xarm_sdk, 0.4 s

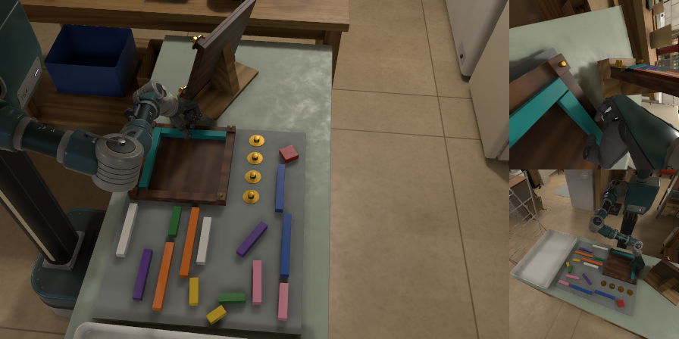R 453 147 38, 48 -24 -85, 3 97 -25, 15, tips 17 26 107, 18 66 107, 6 45 62, -10 43 56, -22 42 50. Base. Camera 740 -774 1144, -6 59 -81, 99 10 -1
arm.set_servo_cartesian([453.4, 147.4, 37.7, -163.3, 28.0, -173.8])
arm.set_gripper_position(132)
arm.move_thumb(16.7, 25.8, 106.9)
arm.move_index(18.2, 66.4, 107.3)
arm.move_middle(6.3, 45.2, 62.3)
arm.move_ring(-10.1, 43.2, 55.6)
arm.move_little(-22.1, 42.0, 50.5)
base.move(0.0, 0.0, 0.0)

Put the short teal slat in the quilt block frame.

arm.set_servo_cartesian([454.9, 141.5, 52.0, -163.9, 27.6, -175.5])
arm.set_gripper_position(174)
arm.move_thumb(16.7, 23.8, 106.9)
arm.move_index(17.2, 73.4, 109.2)
arm.move_middle(6.3, 44.2, 69.5)
arm.move_ring(-10.0, 41.1, 61.2)
arm.move_little(-21.6, 40.3, 56.1)
base.move(-0.2, -0.2, 0.0)
